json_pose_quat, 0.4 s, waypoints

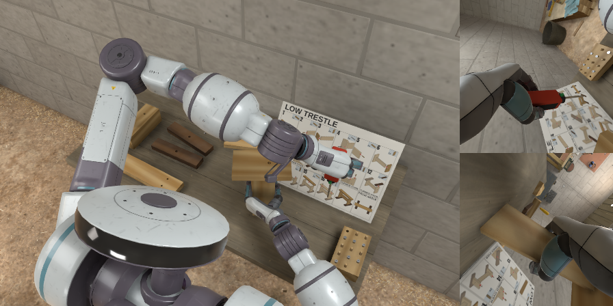R 635 44 127, 95 30 -1, -30 95 -2, 24, tips 21 28 150, 30 80 151, 7 66 151. L 647 -165 350, 72 2 -70, -3 100 0, 35, tips 22 -30 153, 29 -85 154, 6 -85 154. Base. Camera -73 -300 1222, 53 36 -77, 51 -86 -4
{"right": {"position": [0.635, 0.044, 0.127], "rotation": [0.695, -0.115, 0.702, 0.101], "gripper": 0.024, "thumb": [0.021, 0.028, 0.150], "index": [0.030, 0.080, 0.151], "middle": [0.007, 0.066, 0.151]}, "left": {"position": [0.647, -0.165, 0.350], "rotation": [0.389, -0.016, 0.921, 0.007], "gripper": 0.035, "thumb": [0.022, -0.030, 0.153], "index": [0.029, -0.085, 0.154], "middle": [0.006, -0.085, 0.154]}, "base": [0.000, 0.000, 0.000]}

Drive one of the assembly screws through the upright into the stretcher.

{"right": {"position": [0.635, 0.044, 0.126], "rotation": [0.698, -0.118, 0.699, 0.102], "gripper": 0.010, "thumb": [0.025, 0.071, 0.135], "index": [0.029, 0.066, 0.148], "middle": [0.006, 0.057, 0.148]}, "left": {"position": [0.592, -0.236, 0.305], "rotation": [0.388, 0.070, 0.919, -0.030], "gripper": 0.021, "thumb": [0.028, -0.080, 0.131], "index": [0.029, -0.051, 0.142], "middle": [0.007, -0.068, 0.147]}}
